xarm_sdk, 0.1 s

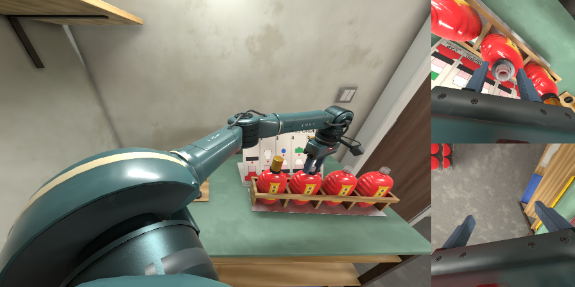R 377 -298 343, 0 0 -100, 0 100 0, 110. L 621 212 210, 0 0 -100, -98 20 0, 52. Base. Head 56 32. Camera 79 74 588, 47 70 -54, 83 -56 0
right.set_servo_cartesian([377.2, -298.5, 343.4, -180.0, 0.0, 179.9])
right.set_gripper_position(850)
left.set_servo_cartesian([620.8, 211.8, 209.6, 179.9, 0.1, -101.5])
left.set_gripper_position(399)
base.move(0.0, 0.0, 0.0)
head.move(56.0, 32.4)

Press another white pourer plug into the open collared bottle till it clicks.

right.set_servo_cartesian([377.1, -298.5, 343.5, -180.0, 0.0, 179.9])
left.set_servo_cartesian([614.1, 217.0, 247.5, 180.1, 0.1, -101.4])
left.set_gripper_position(191)
base.move(0.1, 0.0, 0.0)
